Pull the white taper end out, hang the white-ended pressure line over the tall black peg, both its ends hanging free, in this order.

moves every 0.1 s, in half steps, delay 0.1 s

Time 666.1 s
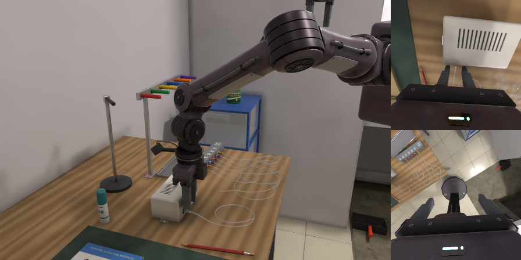C520 R610518549500600500574500567110e686461540 L498626441500600500535500594028e548516402

hold
hold
hold
hold
L503504500
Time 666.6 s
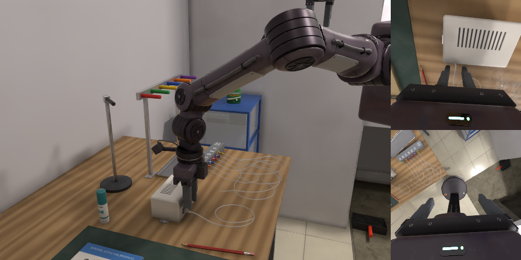C520 R610518549500600500574500567110e686461540 L498625441500600500535500594028e549515402

L503512500
L503522497
L503528497
L504526498
L503516500
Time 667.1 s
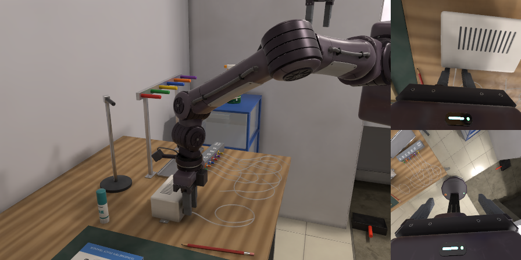C520 R610518549500600500574500567110e686461540 L498631441500600500535500594028e547520402

hold
L504498498
hold
L504498498500500500472
hold
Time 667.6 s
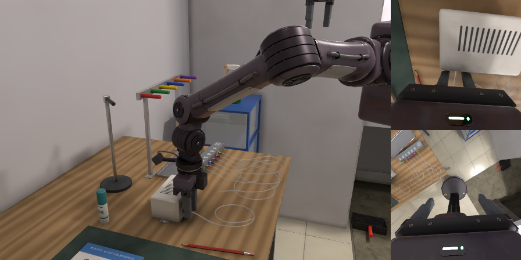C520 R610518549500600500574500567110e686461540 L498633441500600500535500594028e547522402

hold
L504496498
hold
hold
L506496497
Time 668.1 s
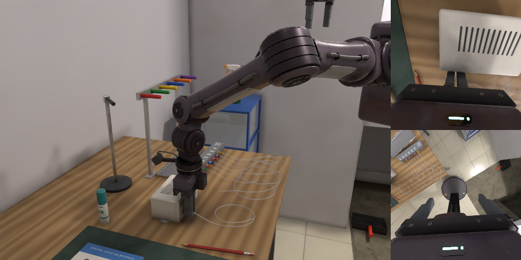C520 R610518549500600500574500567110e686461540 L498633441500600500535500594006e547522402

L511496497
L517496494
L525496491
L532498489
L529504489
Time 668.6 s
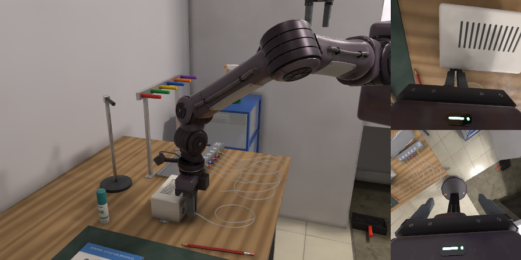C520 R609518549500600500574500567110e686461540 L500633440500600500535500594006e548519402

L518510493
L511516494
L507516498
L504508498
hold
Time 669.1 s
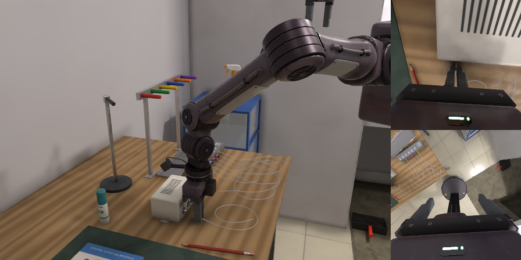C520 R609518549500600500574500567110e686461540 L503637439500600500535500594006e548520401

hold
hold
hold
L503498500500500500518
hold
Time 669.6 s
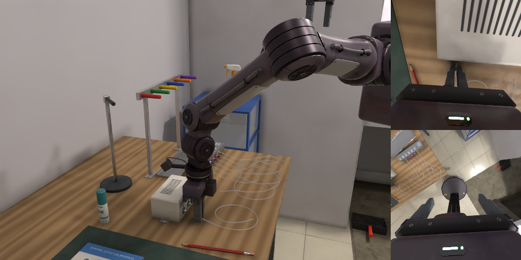C520 R610518549500600500574500567110e686461540 L504636439500600500535500594006e548519401

hold
hold
hold
hold
L503496500
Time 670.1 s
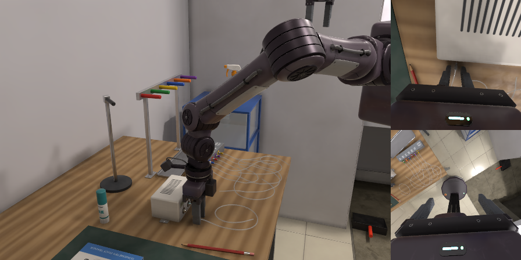C520 R610518549500600500574500567110e686461540 L504636439500600500535500594024e548519401

L501488499
L504478498
L513464504499504501500
L526458508499508501500
L547468515500518500500
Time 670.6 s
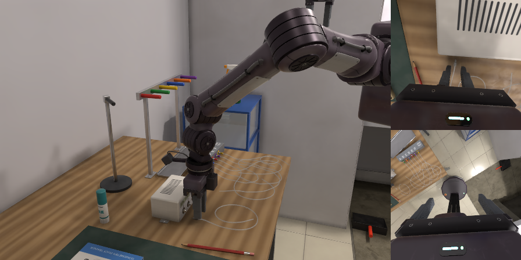C520 R610518549500600500574500567110e686461540 L505631439500600499537501593024e549515401

L566484521500528500500
L576494525500532500500
L580500527500534500500e506478506
L583504526500534500500e503482508
L581508528500532500500
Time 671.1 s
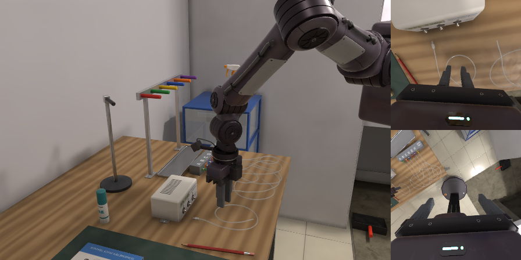C520 R610518549500600500574500567110e686461540 L526629447499600499564501577024e553504403

L570508525501528499500
L560508521501524499500
L543506513500518500500
L526502508500510500500
L513500504500504500500
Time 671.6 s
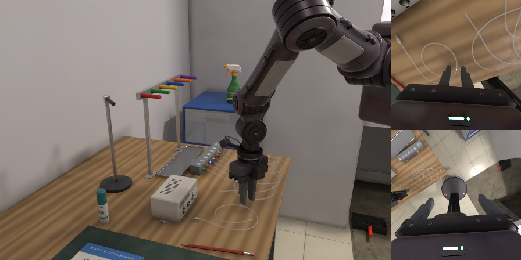C520 R610518549500600500574500567110e686461540 L539631452500600500577500563024e552506403

hold
L503498500
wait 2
L501504499
L501512499
L503520500
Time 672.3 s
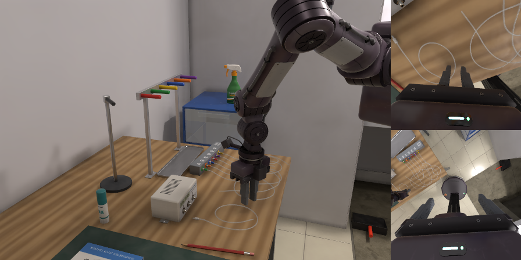C520 R610518549500600500574500567110e686461540 L539632452500600500578501563024e552507403

L501522499
L503518497
L504512498
hold
L503500500
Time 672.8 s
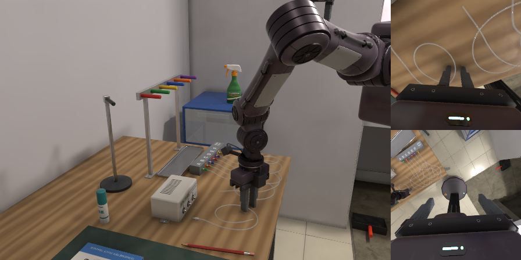C520 R610518549500600500574500567110e686461540 L539637452500600500578500563024e550512402

L501498499501500501476
hold
L503498500500500500500
hold
hold
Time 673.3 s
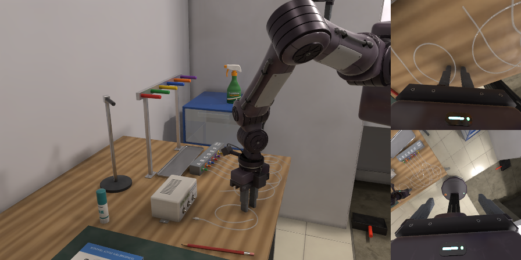C520 R610518549500600500574500567110e686461540 L539637452500600500578500563013e550512402

hold
hold
hold
hold
L500490500501498499500
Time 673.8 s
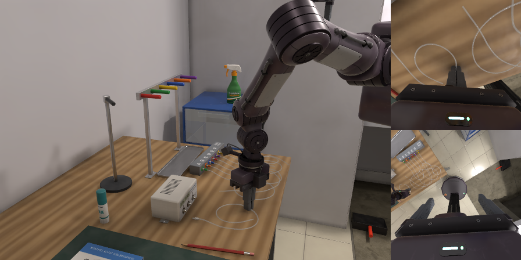C520 R610518549500600500574500567110e686461540 L539637452500600500578500563001e550512402

L500478500503496500500
L499464501503494500500
L499452501504490498500
L494436503507486498500
L493424502508484500500e545430499
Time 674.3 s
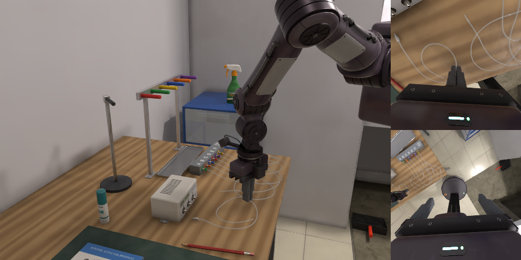C520 R610518549500600500574500567110e686461540 L538628452501600503574497568001e553504402

L492410503510482498500e561428494
L490398504511478497500e573436487
L487392505513476498500e580450477
L487390505513478498500e578480459
L485390505513476495500e565516443
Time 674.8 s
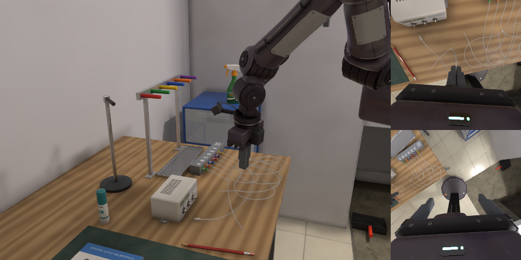C520 R610518549500600500574500567110e686461540 L535601453500599514559489580001e572486399

L478390506513474495500e545540441
L470394508514474497500e524546451
L465400508514474497500e509530473
L455410509514472497500e498510493
L447420512514470497500e490502504
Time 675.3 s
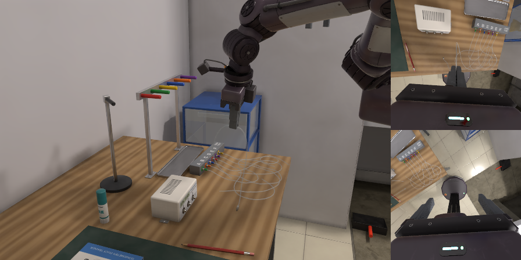C520 R610518549500600500574500567110e686461540 L525570455497596528534475591001e585493386

L435434513514470497500
L424444513516470498500
L413458513517468497500
L406472515517468497500
L400482515516470498500
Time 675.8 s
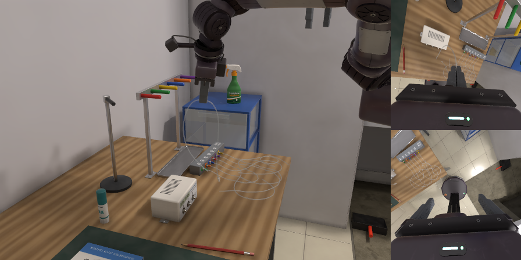C520 R610518549500600500574500567110e686461540 L505557458491592539508462592001e578494389

L397490515516470498500
L394496518516468498500e439516535
L393498517516468498500e441514541
L391500515516470498500e443516545
L396500514514472500500e443522548
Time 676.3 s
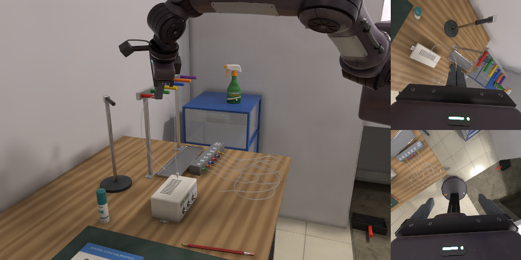C520 R610518549500600500574500567110e686461540 L475556463481586548481449584001e561498397

L407500513513474501500e447526546
L421502513511478500500e454526545
L438500510510482501500e463518542
L452498507507486501500e471516536
L465496505504490501500e479510530
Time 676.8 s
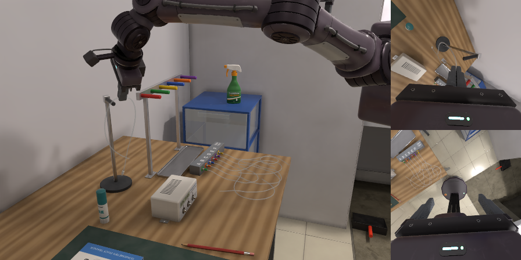C520 R610518549500600500574500567110e686461540 L452557465472581552463441572001e548504410

L479498505504492501500e485508522
L492498503
hold
hold
hold
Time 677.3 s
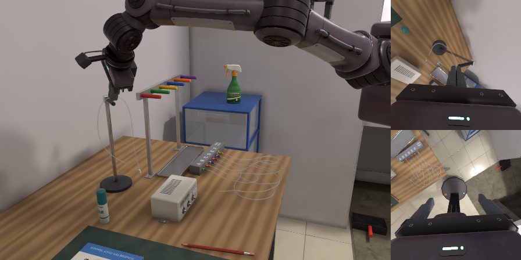C520 R610518549500600500574500567110e686461540 L447557466469580552460439569001e545505414

hold
hold
hold
hold
hold
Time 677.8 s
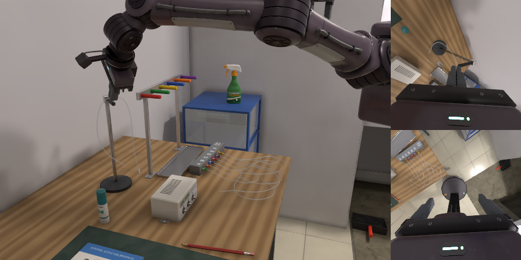C520 R610518549500600500574500567110e686461540 L447557466469580552460439569001e545505413

hold
hold
hold
hold
hold
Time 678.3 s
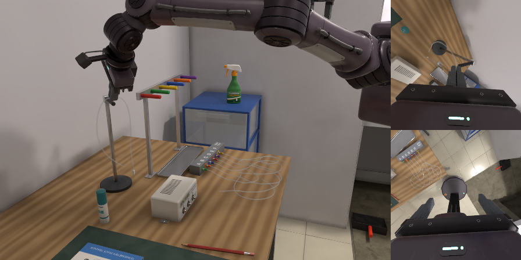C520 R610518549500600500574500567110e686461540 L447557466469580552460439569001e545505413

hold
hold
hold
hold
hold
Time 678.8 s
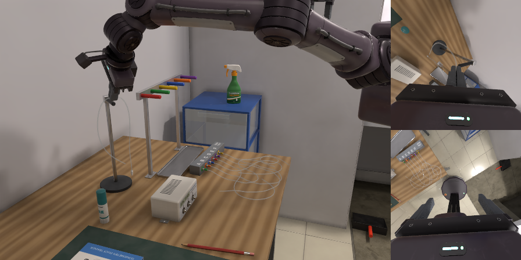C520 R610518549500600500574500567110e686461540 L447557466469580552460439569001e545505413

hold
hold
hold
hold
hold
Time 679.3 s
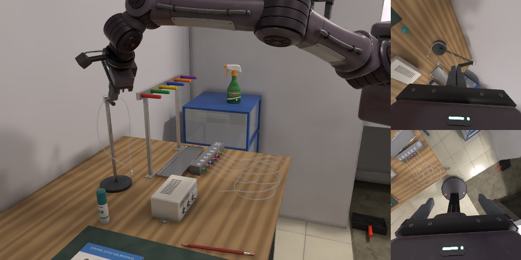C520 R610518549500600500574500567110e686461540 L447557466469580552460439569001e545505413

hold
L499496507
L489498517
L481500532e477504547
L475500540e472512559
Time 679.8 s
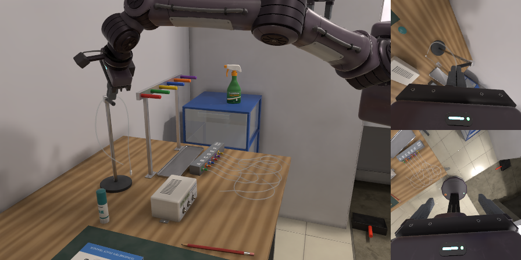C520 R610518549500600500574500567110e686461540 L444557468469580552460439569001e544505416

L473502543e473512566
L474502542e476514568
L481506532e480518558
L489512520
L497514509
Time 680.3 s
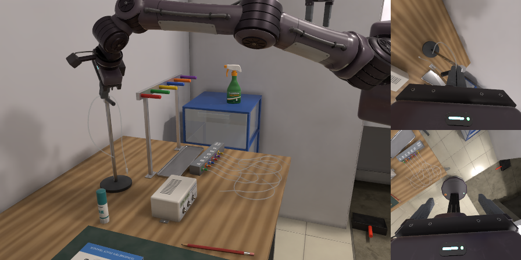C520 R610518549500600500574500567110e687461541 L436559479470580552460440569001e538508432

L501514501
hold
L504500498
hold
hold
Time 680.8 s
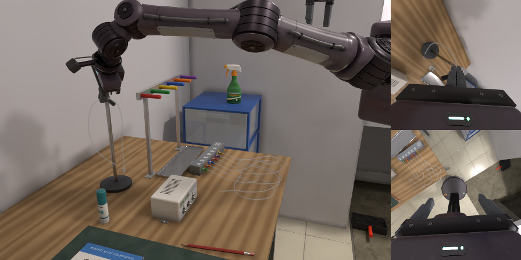C520 R610518549500600500574500567110e687461541 L436562480469580552460439569001e537510433

hold
hold
hold
L507498498
hold
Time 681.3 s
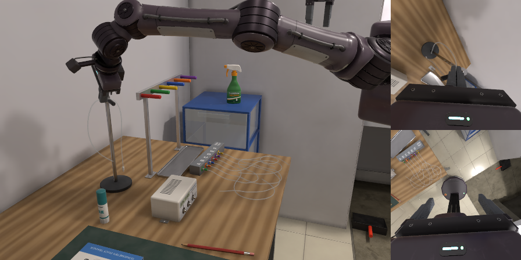C520 R610518549500600500574500567110e687461541 L436562480469580552460439569001e537510433

L507496501
hold
hold
hold
hold
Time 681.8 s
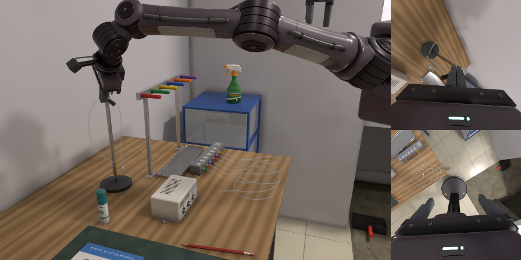C520 R610518549500600500574500567110e687461541 L436562480469580552460439569001e537510432

L504498498
hold
hold
hold
hold
